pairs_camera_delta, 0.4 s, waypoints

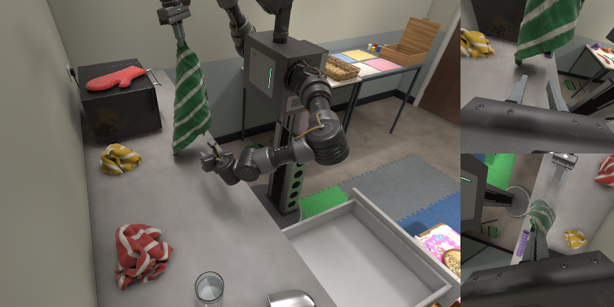R -173 -397 975, 18 79 58, -52 58 -63, 2. L -85 0 1061, -40 -27 88, 91 -27 33, 40. Camera 1739, 0 -78 -63

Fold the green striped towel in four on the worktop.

R: position x=+0 y=+1 z=-5 rotation rx=-5.7 ry=+8.7 rz=+3.7 grip=-2 | L: position x=+0 y=+0 z=+0
